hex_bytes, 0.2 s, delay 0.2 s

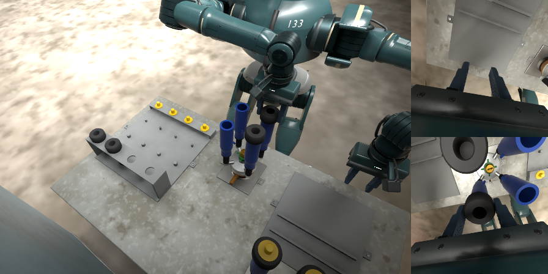R 164 509 501, 0 100 1, -83 0 56, 54. L 376 586 309, -1 100 -1, -86 0 51, 40. Base. Camera 1537, -4 77 64, 100 5 0

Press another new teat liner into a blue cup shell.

7FB80180F800800800AA0800800800800800800A31800800800
